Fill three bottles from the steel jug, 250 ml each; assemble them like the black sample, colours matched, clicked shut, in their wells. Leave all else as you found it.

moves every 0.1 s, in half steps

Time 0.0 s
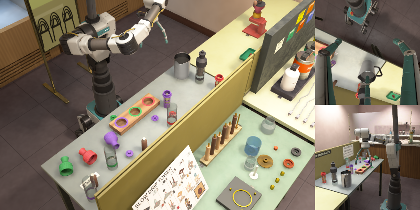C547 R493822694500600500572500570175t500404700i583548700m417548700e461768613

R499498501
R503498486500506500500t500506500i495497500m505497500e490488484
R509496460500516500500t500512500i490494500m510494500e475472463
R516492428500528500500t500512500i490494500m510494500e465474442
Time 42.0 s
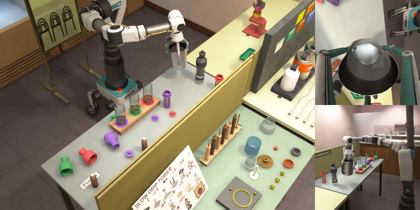C547 R534840670509600499497501600096t500447699i546529699m452529699e444774642

R465452445501546490500e444482469
R465454442500546492500e443484472
R468458439501546493500e448484476
R468460436501544493500
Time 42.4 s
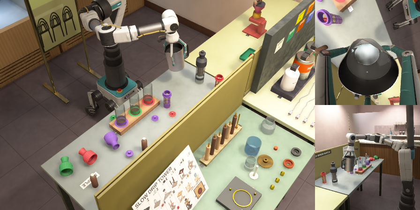C547 R528834659514599497524500597096t500447699i546529699m452529699e434771636

R469462435501544493500
R470464433500544492500
R472468435500546492500
R475470432500546492500
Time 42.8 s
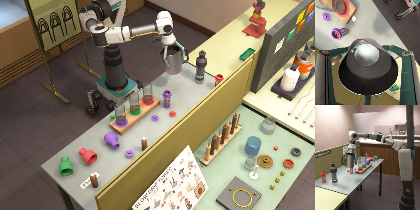C547 R524830647517598493549497587096t500447699i546528699m452529699e425769633

R475472432501546490500
R475474429501546490500t500533495i457474490m544474490
R473476431501546490500
R476478431500546492500
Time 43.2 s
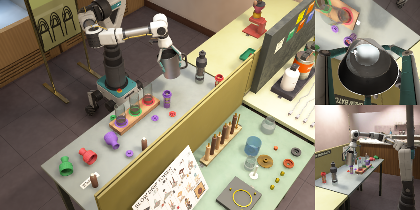C547 R520827634520597489571493570096t500447699i547528699m453529699e418769631

R476480431500546492500
R476482431500546492500
R473484431500546492500
R473486431500546492500
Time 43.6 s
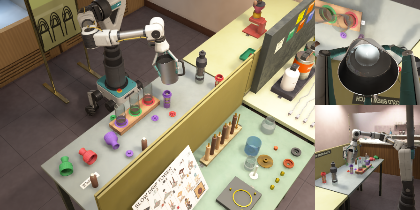C547 R516825621521596484587489548096t500447699i547527699m453529699e413768629

R472490432500546492500
R472492432499544490500e470502493
R469496432499546490500e473502493
R468500433501546490500e472504494
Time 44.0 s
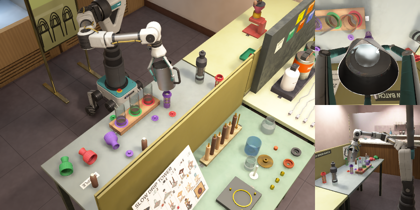C547 R511826608521595478596484523096t500447699i547527699m453529699e407769628

R466506438501546490500
R468510442500542492500
R469512452500538492500
R472512463500530494500e486540489
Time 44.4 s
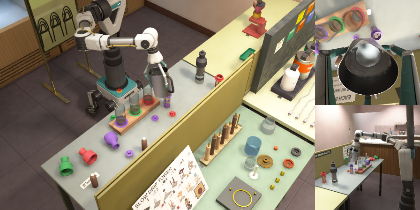C547 R505829597520595474598479499096t500447699i547527699m453529700e403770627

R477510474499520496500e493570484
R482510482500512497500e503606483
R480512480499510499500e504610487
R477514483e499586493
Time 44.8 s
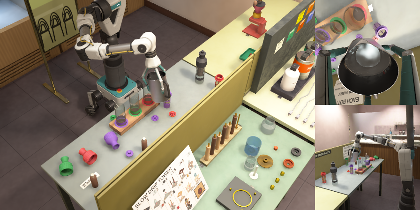C547 R502833592519594473597478491096t500447699i547527699m453529700e402785624

R480510489499504499500
hold
hold
R500488506
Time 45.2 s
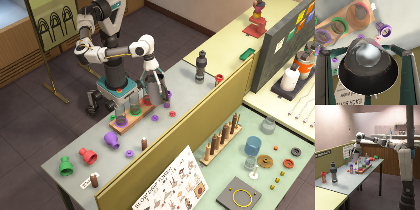C547 R500835591519594472597477490096t500447699i547527699m453529700e401791624

hold
R499488504
hold
hold
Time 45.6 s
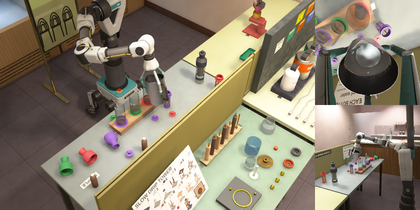C547 R500835591519594472597477490096t500447699i547527699m453529700e401791624

hold
R499486507
hold
hold
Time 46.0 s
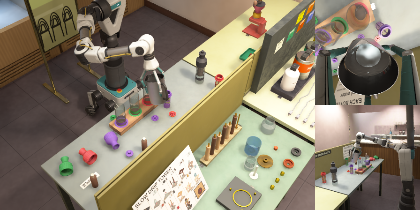C547 R500835591519594472597477490096t500447699i547527699m453529700e401790624

hold
R499490504
hold
hold
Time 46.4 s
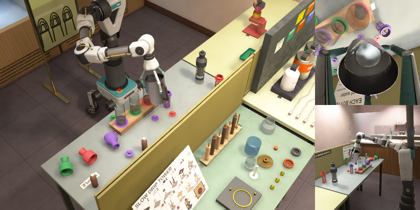C547 R500835591519594472597477490096t500447699i547527699m453529700e401790624

hold
hold
hold
hold
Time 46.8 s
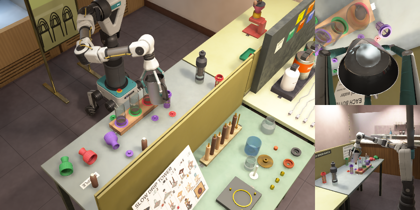C547 R500835591519594472597477490096t500447699i547527699m453529700e401790624

hold
hold
hold
hold
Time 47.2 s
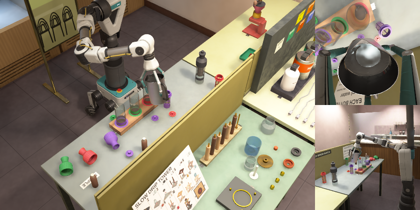C547 R500835591519594472597477490096t500447699i547527699m453529700e401790624

hold
R497496508497498497500
R497504511494496497500
R496512516492496494500e480528497
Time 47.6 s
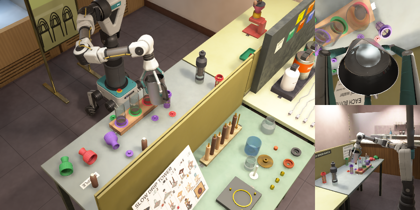C547 R500836591521593471597476492096t500447699i547527699m453529700e400791624

R496514516490494493500e479540499
R497512514492494494500e480546500
R497508511492496494500e484544501
R499504510486498489500e487570504
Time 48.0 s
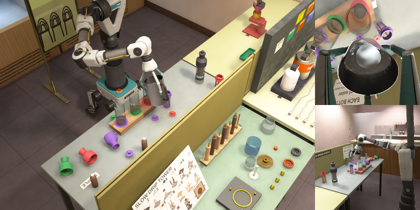C547 R500840592525591467596472496096t500447699i548527699m453528700e397798623

R501502507480498483500e483592508
R500496503477500483500e483592511
R499490501480500486500
R499486501486502489500e489544508
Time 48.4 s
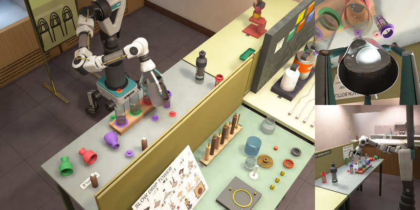C547 R501840592533584457593463500096t500446699i548526699m454528700e394812625

R499486504489500491500e490532507
R499490504492500494500e492528506
R499490504492500494500e492522506
R499488504493500493500e493520504
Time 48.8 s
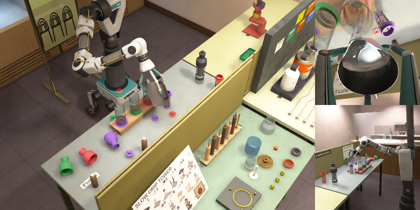C547 R501840591536580453591459502096t500446699i548526699m454528700e393816626

R500488506494500494500e493518504
R500488506496500496500
R500490506496500499500
R499490507496500499500
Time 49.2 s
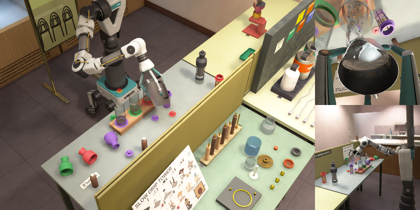C547 R501839591538578451591458503096t500446699i548526699m454528700e392819627

R499490504496500499500
R499490504496500496500e496514504
hold
R499490507496500496500
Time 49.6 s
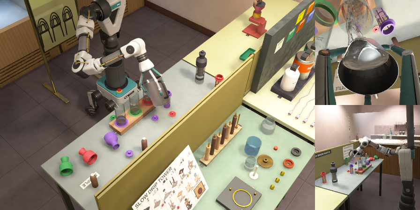C547 R502839591539577449590456504096t500446699i548526699m454528700e392820627

hold
R497488506496500499500
R499488504496500499500e496512504
R499490504496500496500
